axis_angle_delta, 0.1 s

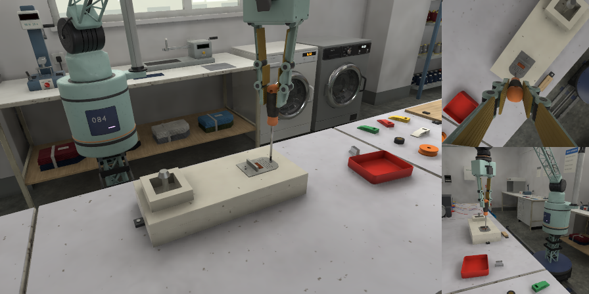R 881 369 248, 0 0 -100, -87 -48 0, 31. Camera 1455 -29 461, -82 36 -45, 43 90 -5

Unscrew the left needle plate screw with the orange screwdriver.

position: 0.1 0.0 -0.2; rotation: 0.00 0.00 -1.00 20.0; gripper: 0.1
